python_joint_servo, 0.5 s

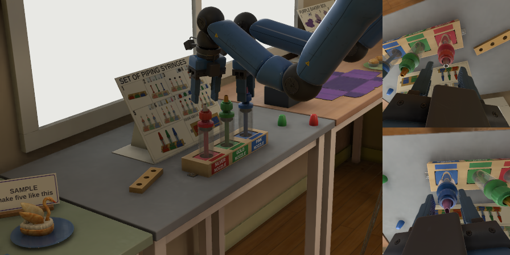R joints -18 34 72 0 -106 -171, 602 -47 1030, 0 0 -100, -15 99 0, 50. L joints -5 27 93 1 -111 159, 601 169 1078, 14 -3 -99, 43 90 4, 52. Torso joints 817. Base. Camera -394 1478 1554, 59 -74 -33, -79 -62 -3
right.servo_j([-0.312, 0.596, 1.253, 0.003, -1.851, -2.979])
right.gripper.move(0.050)
left.servo_j([-0.084, 0.471, 1.616, 0.015, -1.945, 2.783])
left.gripper.move(0.052)
torso.move(0.817)
base.move(0.000, 0.000, 0.000)

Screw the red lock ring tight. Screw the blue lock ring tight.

right.servo_j([-0.313, 0.593, 1.259, 0.003, -1.853, -2.978])
left.servo_j([-0.086, 0.514, 1.405, 0.006, -1.917, 2.979])
